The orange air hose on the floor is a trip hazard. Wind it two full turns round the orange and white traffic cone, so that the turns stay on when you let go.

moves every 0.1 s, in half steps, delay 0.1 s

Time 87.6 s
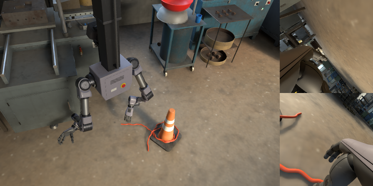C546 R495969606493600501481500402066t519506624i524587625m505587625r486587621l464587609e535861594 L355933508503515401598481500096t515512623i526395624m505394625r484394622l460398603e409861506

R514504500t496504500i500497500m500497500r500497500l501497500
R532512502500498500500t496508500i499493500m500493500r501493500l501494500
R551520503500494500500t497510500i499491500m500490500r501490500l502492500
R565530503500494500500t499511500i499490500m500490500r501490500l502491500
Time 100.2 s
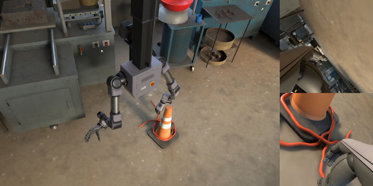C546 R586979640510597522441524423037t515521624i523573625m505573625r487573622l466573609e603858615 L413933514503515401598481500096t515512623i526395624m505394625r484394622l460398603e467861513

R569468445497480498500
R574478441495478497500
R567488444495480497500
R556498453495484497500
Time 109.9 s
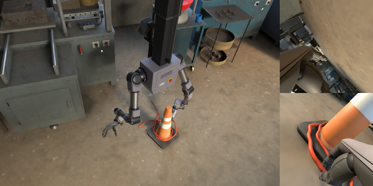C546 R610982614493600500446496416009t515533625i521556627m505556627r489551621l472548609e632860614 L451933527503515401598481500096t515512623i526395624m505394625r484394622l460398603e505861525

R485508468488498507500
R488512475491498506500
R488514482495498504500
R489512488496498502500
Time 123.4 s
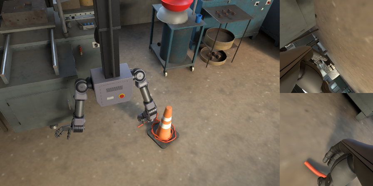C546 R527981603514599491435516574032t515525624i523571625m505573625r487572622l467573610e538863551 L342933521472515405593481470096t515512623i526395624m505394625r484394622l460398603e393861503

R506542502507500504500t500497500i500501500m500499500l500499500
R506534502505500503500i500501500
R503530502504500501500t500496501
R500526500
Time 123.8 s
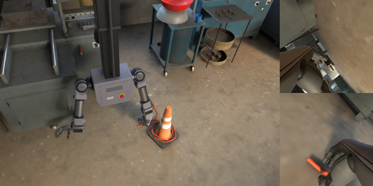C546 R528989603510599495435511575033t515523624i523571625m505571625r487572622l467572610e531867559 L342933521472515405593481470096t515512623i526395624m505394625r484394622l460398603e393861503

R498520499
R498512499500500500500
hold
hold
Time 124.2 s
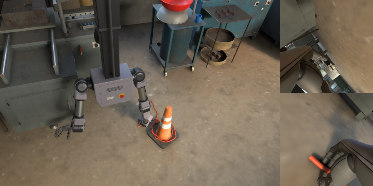C546 R528993603510599496435509575033t515522625i523570624m505571625r487572622l467572610e528869564 L342933521472515405593481470096t515512623i526395624m505394625r484394622l460398603e393861503

Ri500502501
Rt500503500i500501501m500498500r500498500l500499500
Rt500506500i500497501m500495500r500494500l501495500
Rt500506500m500495500
Rt500505500i500496500m500495500r501494500l501495500
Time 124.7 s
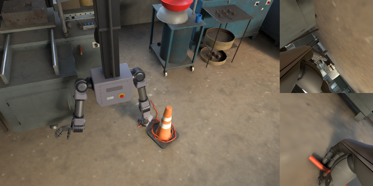C546 R528993603510599496435509575027t515526625i522568625m505568625r487568622l467569610e528869563 L342933521472515405593481470096t515512623i526395624m505394625r484394622l460398603e393861503

Rt500505500i500495500m500495500r501494500l501495500
R506502495t500504500m500495500r501494500l501494500
Rt500505500i500495500m500495500r501494500l501494500
Rt500505500i499494500m500495500r501494500l501494500
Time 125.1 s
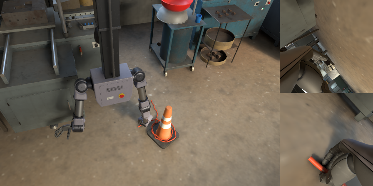C546 R527993604510599496435509575017t515532625i522566626m505562625r488561622l469562610e528869563 L342933522472515405594481470096t515512623i526395624m505394625r484394622l460398603e393861503

Rt500505500i499493500m500495500r501494499l501494500
Rt500506500i499492499m500495500r501493499l501494500
Rt500507500i499490499m500494500r501493499l501494500
Rt500503499i499490499m500493499r501493499l501494500
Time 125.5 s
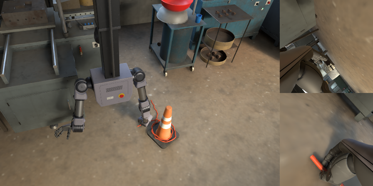C546 R527992604509599496435509575011t515534626i522562627m505558626r488556623l470555610e528869563 L342933522472515405594481470096t515512623i526395624m505394625r484394622l460398603e393861503

Ri499490498m500492498r501492499l501494499
Ri499488498m500491498
Ri499489498m500492498
Ri499489497
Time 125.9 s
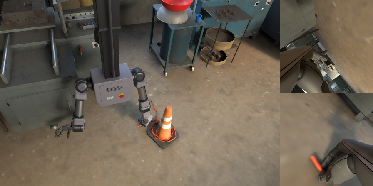C546 R527993604509599496435509575011t515529626i521557627m505552627r489550623l472548609e528869563 L342933522472515405594481470096t515512623i526395624m505394625r484394622l460398603e393861503

Rt500517496m500495497
Rt501526492i499487495m500494496
Rt502532489i499484493m500492495
hold
Ri499483494r500495498
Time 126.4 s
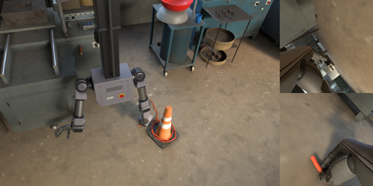C546 R527993604510599496435509575009t515530626i521556627m505553627r489550623l472548609e528869563 L342933522472515405593481470096t515512623i526395624m505394625r484394622l460398603e393861503

hold
hold
hold
R507494486498498496500
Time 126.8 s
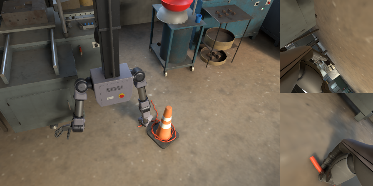C546 R527993604510599496435509575009t515530626i521555627m505552627r489549623l472548609e528869563 L342933522472515405594481470096t515512623i526395624m505394625r484394622l460398603e393861503

R509486480496496495500
R507478476496494495500
R504476476498494496500
R501476474497492498500
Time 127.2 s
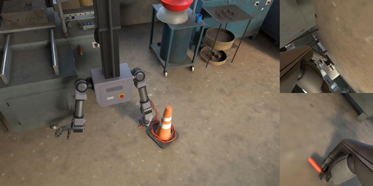C546 R529989599514599494432514572009t515530626i521555627m505553627r489549623l472548609e533866555 L343933521473515405593481470096t515512623i526395624m505394625r484394622l460398603e393861503

R500480471497492498500
R502482468497490498500
R503482461497488498500
R504484455495486497500
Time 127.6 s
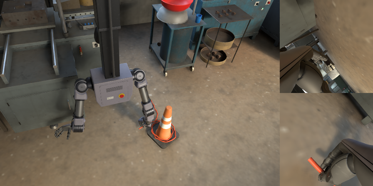C546 R529984592516598493427517566009t515530626i521555627m505553627r489549623l472548609e537862547 L342933521473515405594481470096t515512623i526395624m505394625r484394622l460398603e393861503

R505486450496482495500
R507488451496482495500
R508490450496480495500
R510492449496478495500
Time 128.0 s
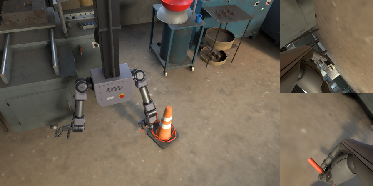C546 R531982581522597492420522555009t515530626i521555627m505553627r489549622l472548609e540858541 L342933521472515405593481470096t515512623i526395624m505394625r484394622l460398603e393861503

R514494447496478495500
R519496447496478495500
R522496450496478495500
R524496451496476495500
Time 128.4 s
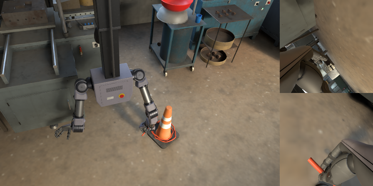C546 R535980570527596494412527540009t515530626i521555627m505553627r489549622l472548609e542854537 L342933521473515405593481470096t515512623i526395624m505394625r484394622l460398603e393861503

R525498452496474492500
R529498454496476492500
R530498455497476493500
R533500455497474493500
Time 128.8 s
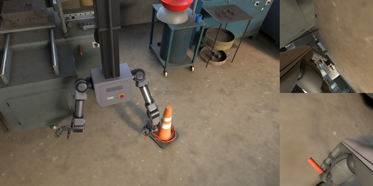C546 R541980559533594497408533521009t515530626i521555627m505553627r489549622l472548609e545852534 L342933521472515405593481470096t515512623i526395624m505394625r484394622l460398603e393861503

R534502460498476492500
R535502463498476492500
R535502466498476492500
R536502469500478493500
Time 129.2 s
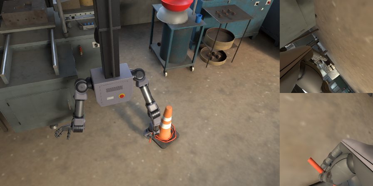C546 R549980551539592503408539503009t515530626i521555627m505553627r489549622l472548609e546850533 L342933521472515405593481470096t515512623i526395624m505394625r484394622l460398603e393861503

R536502471500480493500
R535504473500478493500
R535504478500480493500
R532504481500482493500
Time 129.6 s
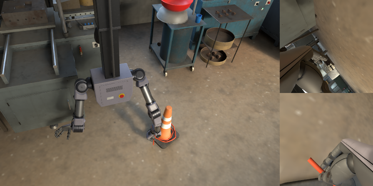C546 R557981546542590510411543489009t515530626i521555627m505553627r489549622l472548609e547850533 L342933521472515405593481470096t515512623i526395624m505394625r484394622l460398603e393861503

R530504484500482493500
R526504486502484494500
R522504489501488496500
R513502492499492497500
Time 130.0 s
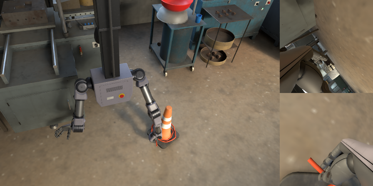C546 R563981543545588515414547479009t515530626i521555627m505553627r489549622l472548609e546851534 L342933521472515405593481470096t515512623i526395624m505394625r484394622l460398603e393861503

hold
R502500501
hold
hold
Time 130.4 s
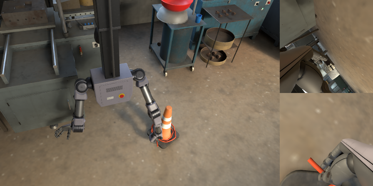C546 R563981543545588516415548477009t515530626i521555627m505553627r489549622l472548609e546851534 L342933521472515405593481470096t515512623i526395624m505394625r484394622l460398603e393861503

hold
R497506501501502503500
R494512501500502507500
R492516502502502508500
R491514503500502507500
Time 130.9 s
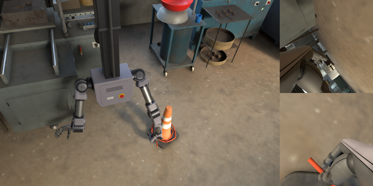C546 R563983543542589516413545478009t515530626i521555627m505553627r489549622l472548609e544853537 L342933521472515405593481470096t515512623i526395624m505394625r484394622l460398603e393861503

R491514503498502506500
R494512501498502506500
R497506501
hold
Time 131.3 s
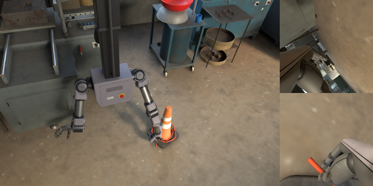C546 R561986544538591515411541479009t515530626i521555627m505553627r489549622l472548609e543856540 L342933521472515405593481470096t515512623i526395624m505394625r484394622l460398603e393861503

hold
hold
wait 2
R496500502499502502500t501525492i499489496m500495497r500500499l499504502
R492502502498506503500t500503499i501509501m500514501r499515502l497516503
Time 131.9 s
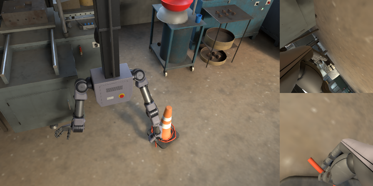C546 R560986543538591515411540479009t515530626i521555627m505553627r489549622l472548609e543856540 L342933521472515405593481470096t515512623i526395624m505394625r484394622l460398603e393861503

R489502502497506505500t499478500i503531501m500530501r497533502l492536501
R489502502498506506500t499468498i504538498m500538499r496540499l492537497
R489502502498506506500t500471498i503527497
R489502502498508506500i501512497m500513497l498511497
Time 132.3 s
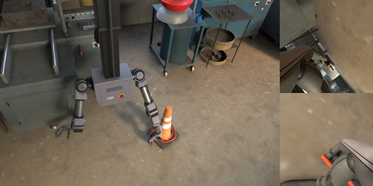C546 R558987544535593512409537483065t515507626i524588627m505587627r486586623l464586610e543857542 L342933521472515405593481470096t515512623i526395624m505394625r484394622l460398603e393861503

R488502504499508504500i500503499r500505499
R488502504499506504500t500499500
R488502504499506504500m500501500l500501500
R488500504501506506500
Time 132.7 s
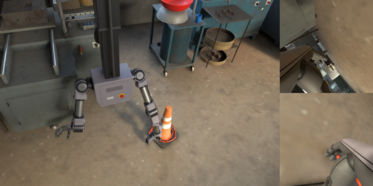C546 R555987544532594509407533487080t515499624i525594625m505594625r485594622l462593608e542858542 L342933521472515405593481470096t515512623i526395624m505394625r484394622l460398603e393861503

R488500504500506507500
R489502505498506506500
R489502505499506504500
R489500505499506504500
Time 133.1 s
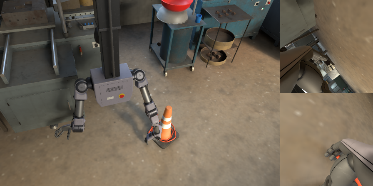C546 R553987545529596507405529492080t515499624i525594625m505594625r485594622l462592608e541859543 L342933521472515405593481470096t515512623i526395624m505394625r484394622l460398603e393861503

R488500504499506504500
R489502505499506504500
R489502505499506504500
R488500507499506504500
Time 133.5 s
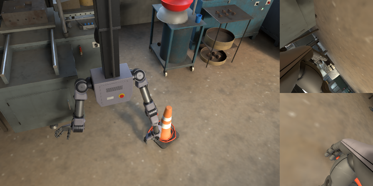C546 R550988546526596506403526496080t515499624i525594625m505594625r485594622l462592608e541859544 L342933521472515405593481470096t515512623i526395624m505394625r484394622l460398603e393861503

R488500507501506506500
R489502505501506506500
R489502505499506504500
R489500505501506503500
